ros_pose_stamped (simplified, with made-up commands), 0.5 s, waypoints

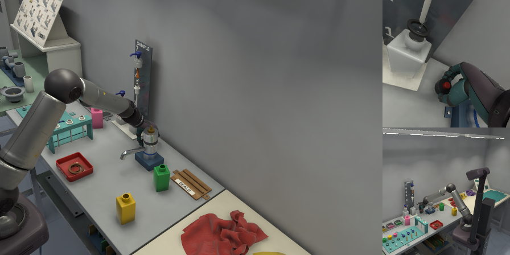R 690 -1 25, 0 0 -100, 92 -40 0, 36, tips 15 20 124, 24 71 126, 6 70 125, -10 40 62, -21 39 56. Base. Camera -160 -702 857, 72 41 -55, 56 -82 13
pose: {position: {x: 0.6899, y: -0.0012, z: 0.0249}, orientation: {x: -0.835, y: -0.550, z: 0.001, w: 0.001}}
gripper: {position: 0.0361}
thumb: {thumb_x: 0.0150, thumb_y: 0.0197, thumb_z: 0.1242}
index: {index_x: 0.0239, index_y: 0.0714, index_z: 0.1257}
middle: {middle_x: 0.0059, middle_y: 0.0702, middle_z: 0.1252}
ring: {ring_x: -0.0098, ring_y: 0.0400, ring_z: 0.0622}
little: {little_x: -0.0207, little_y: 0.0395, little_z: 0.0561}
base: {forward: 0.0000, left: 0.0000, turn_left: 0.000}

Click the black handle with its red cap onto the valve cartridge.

pose: {position: {x: 0.6805, y: -0.0128, z: 0.1296}, orientation: {x: -0.757, y: -0.654, z: 0.002, w: 0.001}}
gripper: {position: 0.0214}
thumb: {thumb_x: 0.0160, thumb_y: 0.0346, thumb_z: 0.1212}
index: {index_x: 0.0229, index_y: 0.0624, index_z: 0.1236}
middle: {middle_x: 0.0058, middle_y: 0.0642, middle_z: 0.1231}
ring: {ring_x: -0.0097, ring_y: 0.0400, ring_z: 0.0582}
little: {little_x: -0.0211, little_y: 0.0408, little_z: 0.0520}
